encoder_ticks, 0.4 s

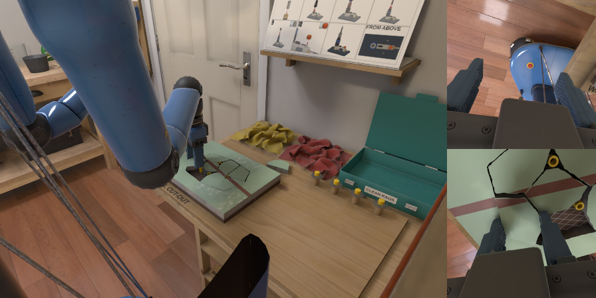R joints -33 12 90 0 -101 53, 440 17 859, 0 0 -100, -35 -94 0, 46. L joints 8 -3 117 0 -114 -8, 400 260 911, 0 0 -100, 0 -100 0, 94. Torso joints 741. Base. Camera -60 -523 1318, 66 56 -50, 63 -78 -4
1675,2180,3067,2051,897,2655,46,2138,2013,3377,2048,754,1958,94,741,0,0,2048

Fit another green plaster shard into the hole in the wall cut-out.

1675,2181,3067,2051,895,2655,61,2138,2013,3377,2048,754,1958,94,741,0,0,2048
